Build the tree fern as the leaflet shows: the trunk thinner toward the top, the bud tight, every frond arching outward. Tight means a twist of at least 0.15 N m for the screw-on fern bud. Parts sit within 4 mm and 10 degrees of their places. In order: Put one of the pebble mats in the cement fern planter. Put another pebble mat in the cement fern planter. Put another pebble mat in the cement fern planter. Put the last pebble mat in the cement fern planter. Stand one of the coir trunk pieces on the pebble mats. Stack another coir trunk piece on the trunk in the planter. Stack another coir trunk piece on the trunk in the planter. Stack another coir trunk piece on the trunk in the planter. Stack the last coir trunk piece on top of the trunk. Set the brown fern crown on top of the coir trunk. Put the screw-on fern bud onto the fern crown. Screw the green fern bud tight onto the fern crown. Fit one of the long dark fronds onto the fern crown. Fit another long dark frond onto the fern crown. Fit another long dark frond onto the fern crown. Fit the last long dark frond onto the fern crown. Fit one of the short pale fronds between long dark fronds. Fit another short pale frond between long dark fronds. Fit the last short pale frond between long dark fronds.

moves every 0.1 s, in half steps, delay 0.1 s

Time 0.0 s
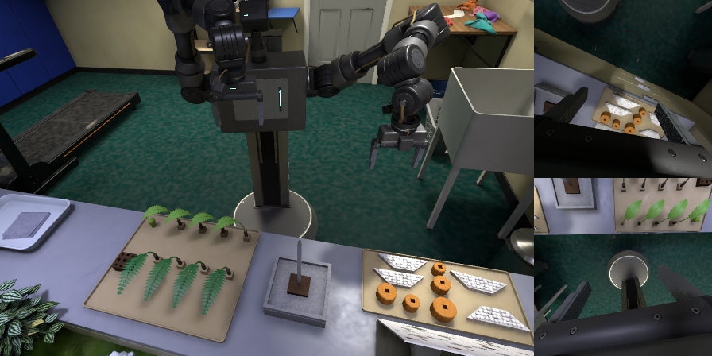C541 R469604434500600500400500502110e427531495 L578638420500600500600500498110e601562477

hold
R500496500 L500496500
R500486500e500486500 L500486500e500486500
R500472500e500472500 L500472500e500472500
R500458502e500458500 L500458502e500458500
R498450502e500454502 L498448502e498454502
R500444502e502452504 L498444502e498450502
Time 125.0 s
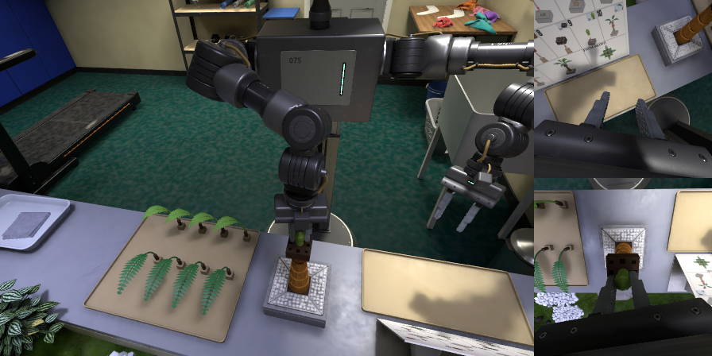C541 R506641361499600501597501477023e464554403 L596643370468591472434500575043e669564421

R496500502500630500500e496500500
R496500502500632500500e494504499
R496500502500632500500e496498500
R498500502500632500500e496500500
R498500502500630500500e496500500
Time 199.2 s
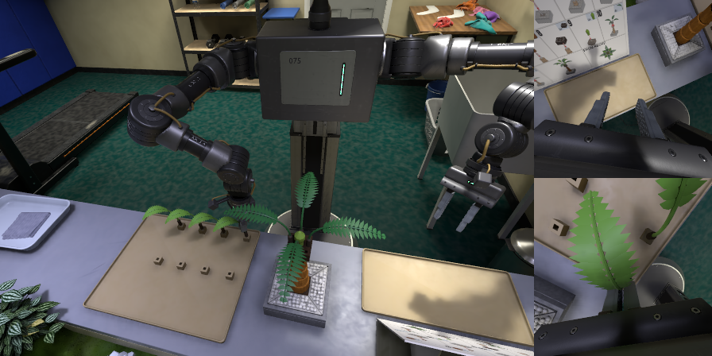C541 R462691409495600496448500585004e417586412 L596643370468591472434500575043e669565420

hold
R500488500
R500464500
R500432500500514500500
R500406500500536500500
R500390502500560500500e495408509
R498384502500574502500e499400512
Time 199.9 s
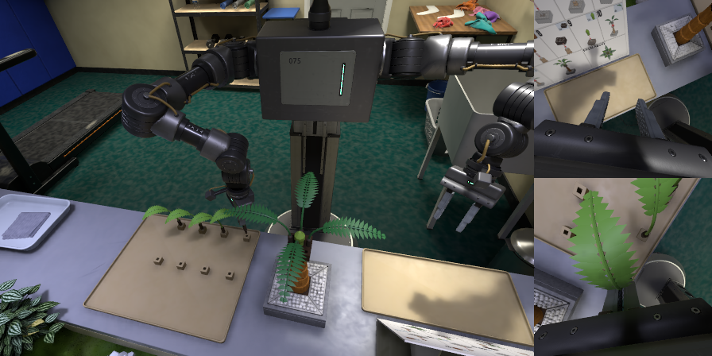C541 R462677409494600497461501592004e415572413 L596643370468591472434500575043e669565420

R498382502500582502500e500398518
R500380500502584502500e499400526
R500378500502586502500e498398534
R500380502502586502500
R510382495502590502500
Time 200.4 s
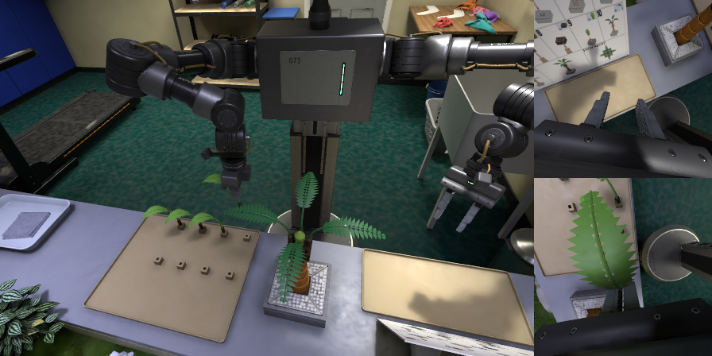C541 R462651409493600501522501597004e415552418 L596643370468591472434500575043e669565420

R524386483502594502500
R543398467502596502500e544416519
R561414451502596502500e567430503
R576430437502592502500e575452488
R585444432502588502500
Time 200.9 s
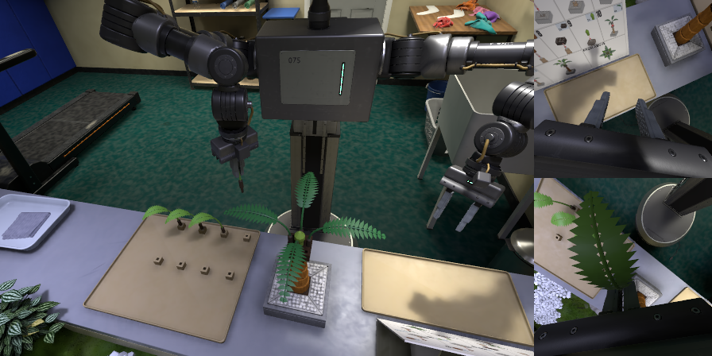C541 R471623403495600508589501546004e425531423 L596643370468591472434500575043e669564420

R585450430502586500500e580484473
R585452428502584500500e586478480
R585450428500584500500e587482484
R587450428500584500500e589490482
R587452430500584498500e591492486
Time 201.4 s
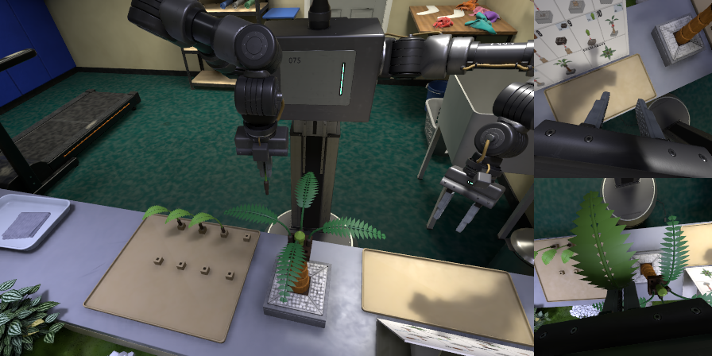C541 R492611385502599511597501476004e446527418 L596643370468591472434500575043e669564420

R587454428502584498500e595496487
R583472431500582498500e593510484
R575504435500576498500e582526477
R557546451500558500500e553544472
R529580473500532500500e515554468
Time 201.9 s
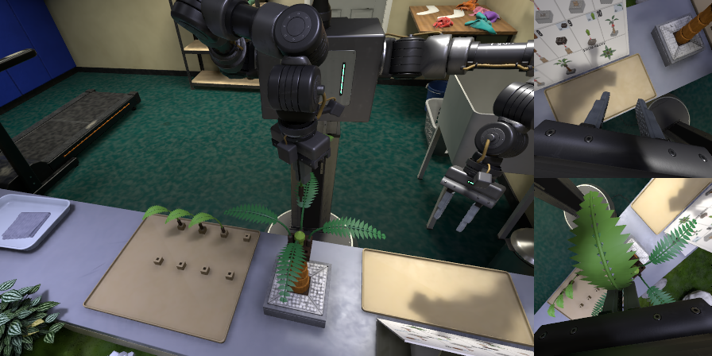C541 R512605369510599509560501420004e467530413 L596643370468591472434500575043e669564420

R509588489
R498576498
R496546500
R498520502
hold
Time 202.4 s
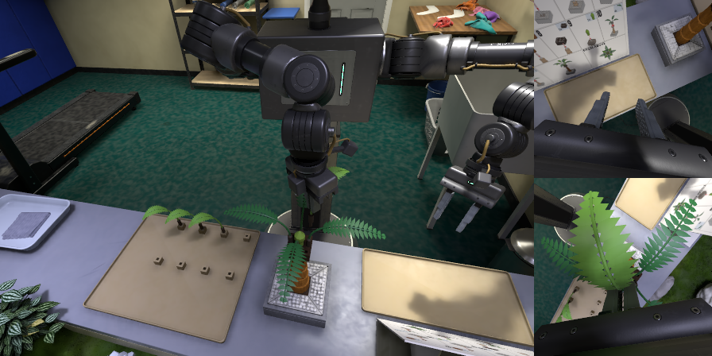C541 R514622366511599508553501415004e465540408 L596643370468591472434500575043e669564420

hold
hold
hold
hold
R498500500
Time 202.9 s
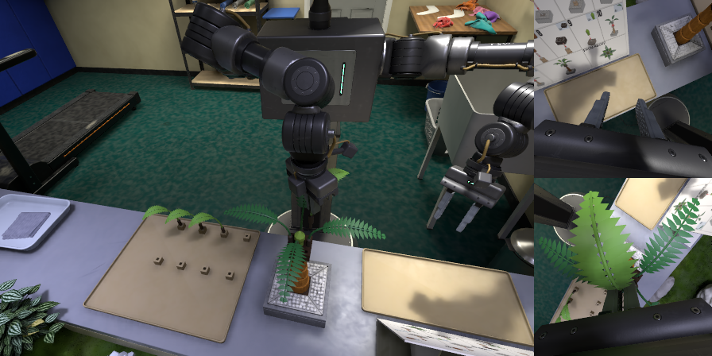C541 R514622366510599508553501415004e465540408 L596643370468591472434500575043e669564420

hold
hold
R496520498
R491540495500500498500
R491550495
R495542494
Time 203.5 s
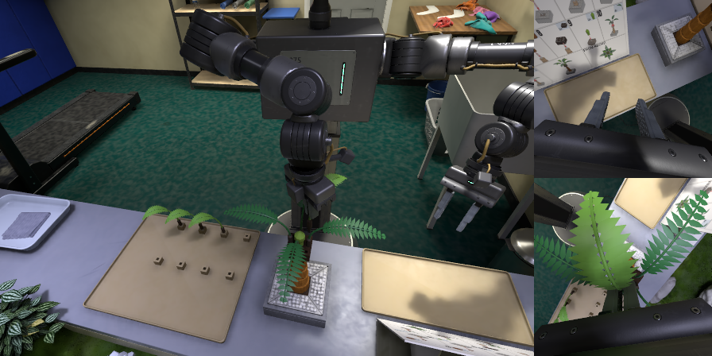C541 R513628366511599508553500415004e463544407 L596643370468591472434500575043e669564420

R500532500
R500520502498500500500
hold
hold
R500500500
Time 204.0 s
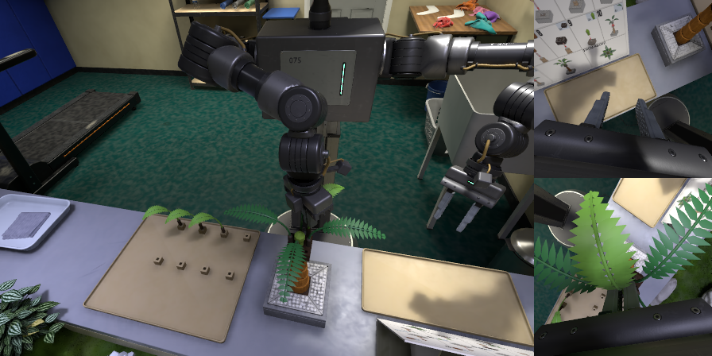C541 R513632366511599507553500415004e462547405 L596643370468591472434500575043e669564420

hold
hold
R498508500
R498516500
R498522500
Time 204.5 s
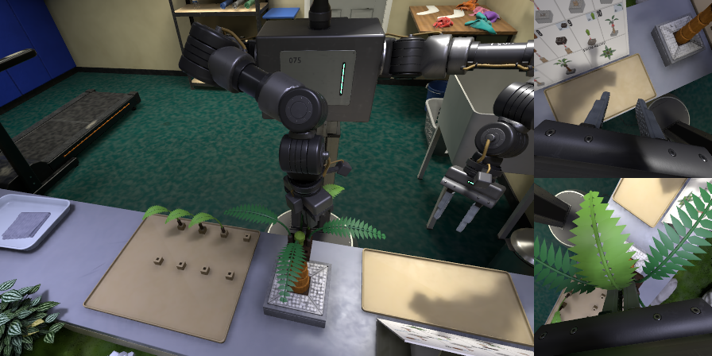C541 R513634366511599507553500415004e462548405 L596643370468591472434500575043e669564420

R498520502
hold
R498506502
hold
hold
R498506500502500502510
